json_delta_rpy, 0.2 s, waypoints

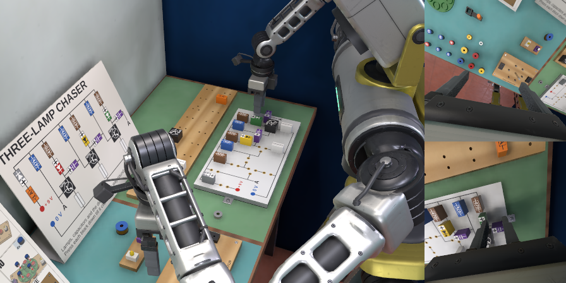R 251 -486 825, 0 0 -100, -25 -97 0, 30. L 408 206 1007, 0 0 -100, 0 -100 0, 110. Base. Camera 256 757 1704, 8 -77 -64, -99 -12 1

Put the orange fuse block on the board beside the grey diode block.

{"right": {"position": {"x": 49.7, "y": -29.5, "z": 0.0}, "rotation": {"roll": -0.2, "pitch": -0.1, "yaw": 0.0}}, "left": {"position": {"x": 0.1, "y": 0.0, "z": -0.1}}}
